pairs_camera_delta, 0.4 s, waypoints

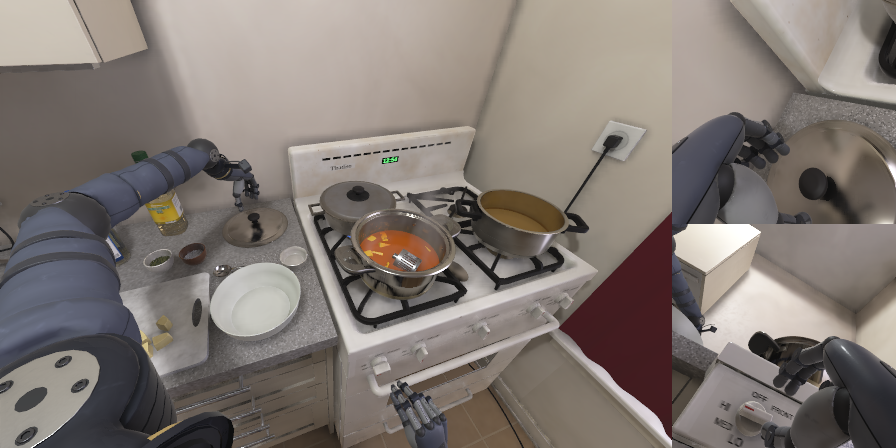R 136 379 574, -47 -55 69, 2 -79 -61, 35, tips 15 22 125, 23 72 125, 6 72 125, -10 40 66, -21 39 60. L -281 -73 825, -1 80 60, -30 57 -76, 60, tips 15 -9 124, 21 -84 125, 4 -84 125, -13 -85 122, -27 -87 109. Base. Head 32 38. Camera 1473, 0 -79 -61

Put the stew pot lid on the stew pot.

R: position x=+0 y=+0 z=+0 grip=-1 thumb thumb_x=+0 thumb_y=-1 thumb_z=+0 index index_x=+0 index_y=+0 index_z=+0 middle middle_x=+0 middle_y=+0 middle_z=+0 ring ring_x=+0 ring_y=+0 ring_z=+0 little little_x=+0 little_y=+0 little_z=+0 | L: position x=-4 y=+1 z=+11 rotation rx=+0.5 ry=-2.4 rz=-2.6 grip=-1 thumb thumb_x=+0 thumb_y=+0 thumb_z=+0 index index_x=+0 index_y=+0 index_z=+0 middle middle_x=+0 middle_y=+0 middle_z=+0 ring ring_x=+0 ring_y=+0 ring_z=+0 little little_x=+0 little_y=+0 little_z=+0 | base forward=+0 left=+0 turn_left=+0.0
